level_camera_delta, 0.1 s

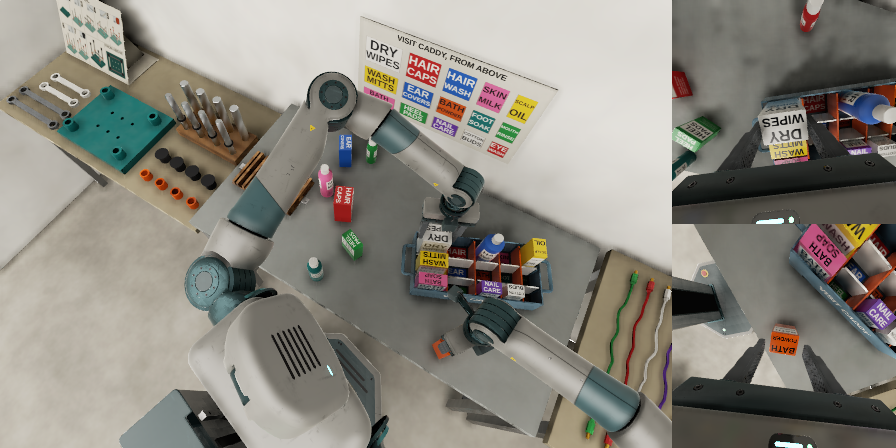R 272 957 127, 0 100 0, 91 0 40, 70. L 256 949 414, 0 100 0, 99 0 -14, 78. Base. Camera 1890, -3 90 43, 100 3 0

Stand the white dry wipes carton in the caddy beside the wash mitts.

R499525500501501500500 L500519500500500500498 B500500500
